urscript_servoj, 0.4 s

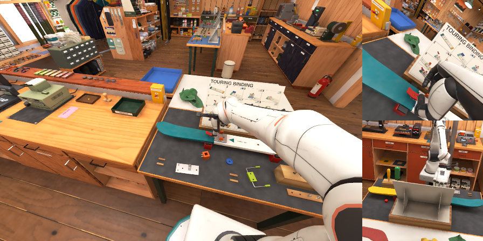R joints -22 -3 124 -29 27 25, 554 187 130, 0 0 -100, 99 14 0, 12, tips 24 43 154, 25 91 157, 9 61 105, -14 58 93, -30 55 84. Torso joints 472. Base. Camera 17 186 700, 66 25 -70, 36 -93 0
servoj([-0.3858, -0.0445, 2.1724, -0.5069, 0.4733, 0.4337])
rq_move(233)
set_thumb([0.024, 0.043, 0.154])
set_index([0.025, 0.091, 0.157])
set_middle([0.009, 0.061, 0.105])
set_ring([-0.014, 0.058, 0.093])
set_little([-0.030, 0.055, 0.084])
set_torso([0.472])
set_base([0.000, 0.000, 0.0000])

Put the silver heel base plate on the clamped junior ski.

servoj([-0.3841, -0.0461, 2.1665, -0.4964, 0.4850, 0.4154])
rq_move(226)
set_thumb([0.024, 0.039, 0.160])
set_index([0.023, 0.097, 0.164])
set_middle([0.009, 0.062, 0.105])
set_ring([-0.014, 0.057, 0.093])
set_little([-0.030, 0.056, 0.085])
